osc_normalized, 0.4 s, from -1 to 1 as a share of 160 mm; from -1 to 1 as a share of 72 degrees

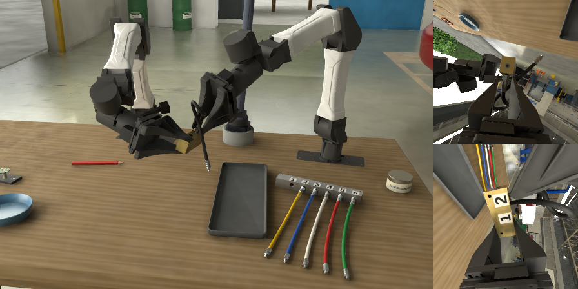R 473 -21 1030, 17 94 -31, -4 32 95, 30. L 416 -4 1051, 74 -51 -44, 43 86 -28, 25. Camera 1331 275 1420, -89 -23 -40, -26 97 1

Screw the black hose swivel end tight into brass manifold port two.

[0.000, 0.000, 0.000, 0.000, 0.000, 0.000, 0.50, 0.001, -0.032, 0.046, -0.032, 0.156, 0.543, 0.34]
